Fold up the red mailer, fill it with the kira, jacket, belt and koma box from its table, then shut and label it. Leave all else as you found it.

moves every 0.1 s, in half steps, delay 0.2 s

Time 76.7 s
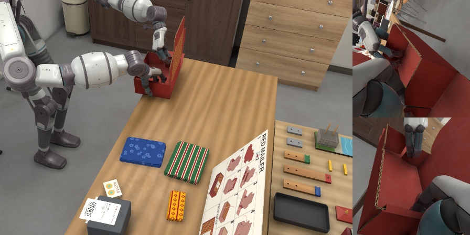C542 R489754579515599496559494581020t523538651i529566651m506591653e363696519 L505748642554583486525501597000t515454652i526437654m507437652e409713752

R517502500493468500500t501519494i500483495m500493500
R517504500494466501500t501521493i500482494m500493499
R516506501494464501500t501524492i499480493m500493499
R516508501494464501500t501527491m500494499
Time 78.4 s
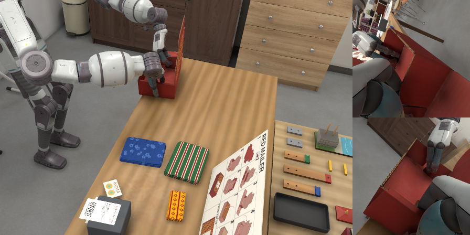C542 R494753579515599497519500598006t524538652i529561654m506569651e378691524 L506750642552584486525500597002t516457652i525434655m507435652e409713752

L498490499t505507501i503487500m499490502
R500510500499498504500 L496472499502496508500t504502501i502494500m499493501
L494454501503490514500t502498500i503500500
R498510499499498504500 L494438498505488518500
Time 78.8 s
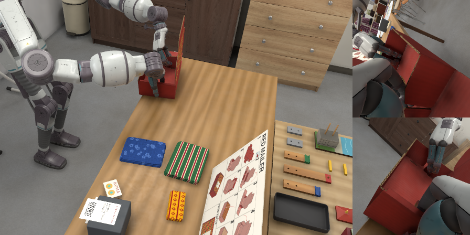C542 R494753579513599497518500598006t524538652i529561654m506569651e380690525 L506748642552584486525500597024t520466653i527420654m506423654e410713752

R497510498501498506500t498526491 L488438497506488519500t501498500i502501500
L475438480505490518500
R498510499501498503500 L458450462505492518500
R498510499499498504500 L441464438503496514500
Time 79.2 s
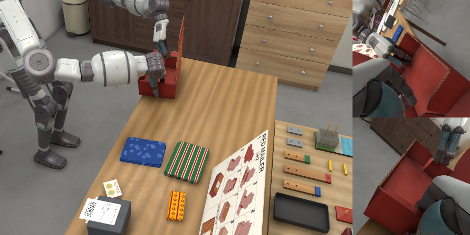C542 R494753579511599498517500599006t524538652i529561654m506569651e381690525 L503735641543590493517500599023t521464653i529421654m506421654e415709751

R498510499499498504500 L433476425503498509500e506518448
R498510499499498504500i499477489 L433486418502500508500
L439490412501500506500
R498510499499498504500 L452498404499500504500
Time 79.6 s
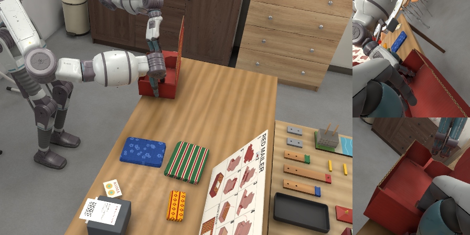C542 R494753579509600499516500599006t524538652i529561654m506569651e382690526 L491728629535594496514499599022t521463653i530421654m506421654e418710744

R497510501501498506500 L464504397
L474506393
R496510499499498504500 L479510393
L480512394
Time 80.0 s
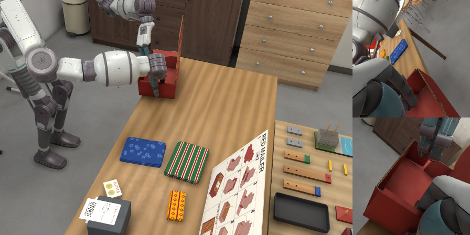C542 R494753579507600499515500599006t524538652i530560654m506569651e383689527 L482728609532594496514499599022t522463653i530421654m506421654e420714729

R497510501499498504500 L481510400500500500500e502508412
R497510501 L484508417
R497510501501498503500 L489506439
L495504468
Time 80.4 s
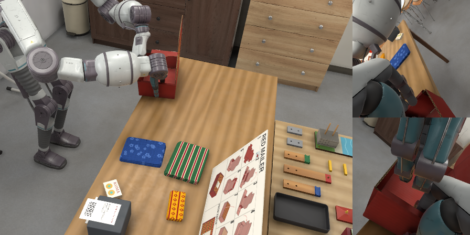C542 R494753579506600499514500599006t524538652i530560654m506569651e384689527 L478730588532595496514499599022t522463653i530421654m506421654e422715711

Rt497525491i498476488
hold
hold
hold
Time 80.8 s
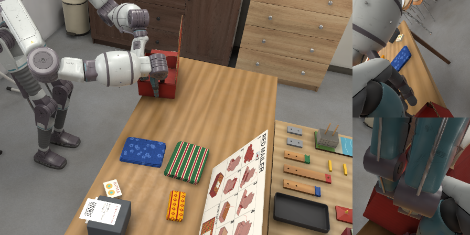C542 R494753579506600499514500599006t524538652i530560654m506569651e384689527 L477730582532595496514499599022t522463653i530421654m506421654e422715704

hold
L500500500
L497498501
L497496501
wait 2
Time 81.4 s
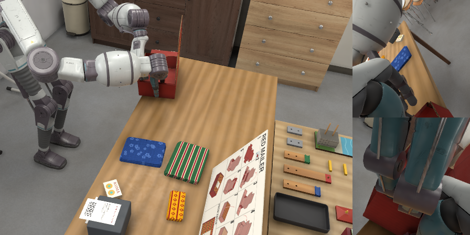C542 R494753579506600499514500599006t523537652i530560654m506569651e384689527 L477730582532595496514499599022t522463653i530421654m506421654e422715704

hold
L501508498500496500500t500499500i500501500m500502500e501498506
L502514497498494499500t500496500i500504500m500504500e505496511
L503518495499492497500e507496512
L503518495499492497500i500504500m500504500e505496511
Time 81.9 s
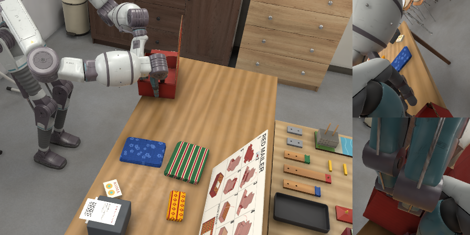C542 R494753579506600499514500599006t523538652i530560654m506569651e384689527 L476730582532595496513499599022t522463653i530421654m506421654e422715704

L502516494498494499500t500497500i500504500m500504500e501500506
Rt497524492i498475487 L501516496t500497500i500504500m500504500
L500518500t500497500i500504500m500504500
L502516501t500497500i500504500m500504500
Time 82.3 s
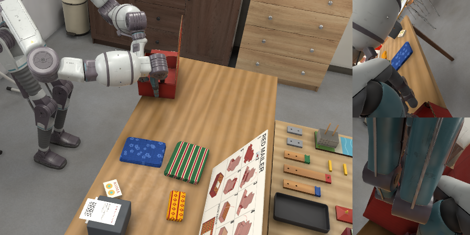C542 R494753579506600499514500599006t523538652i530560654m506569651e384689527 L477733581534594497508500600013t522459653i530426654m506426654e423714706

L502516501t500497500i500502500m500504500
L502516501t499497500i500499500m500504500
L502516501t499497500m500504500
Lt500496500m500503500
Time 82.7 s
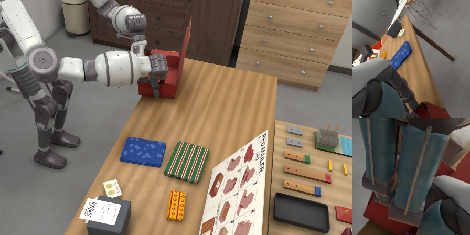C542 R494753579506600499514500599006t523537652i530560654m506569651e384689527 L477736581534594497508501600005t522455653i529430655m506431654e422715707

Lt500496500m500499500
Lt501497499i500503499m500501500
L502512504t502486495i500510496m501505498
L502514504t503476490i500518493m501509496
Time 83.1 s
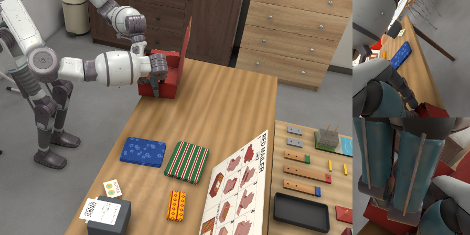C542 R494753579506600499514500599006t523537652i530560654m506569651e384689527 L477736581534594496508501600002t521452653i529428655m506433654e422715707

L502518504t503474489i500519493m501510496
L502520504t503480492i499515495m501509497
L502524504t503486495i499511496m500506498
L502526504t504493497i499509496m500505497
Lt504495499i500508497m500504498
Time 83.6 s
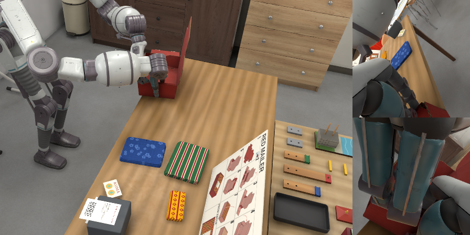C542 R494753579506600499514500599006t523537652i530560654m506569651e384689527 L477736580535594496508501600000t519445650i530430654m506433654e422716707

Lt504499500i500506498m500503499
Rt499525492 Lt504504502i500503499m500502500
L502526504
L502532504
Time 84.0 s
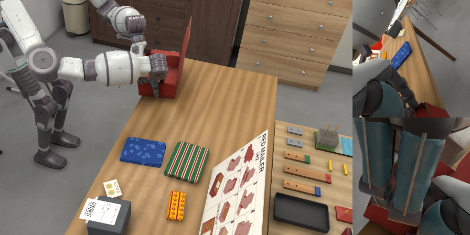C542 R493753579506600499514500599006t523537652i530560654m506569651e384689527 L477736580535594496508501600000t518444650i530429654m505434654e422716707

L504536505
L504536505
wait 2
L504542505
L504546505t504501501i500504499m501502499
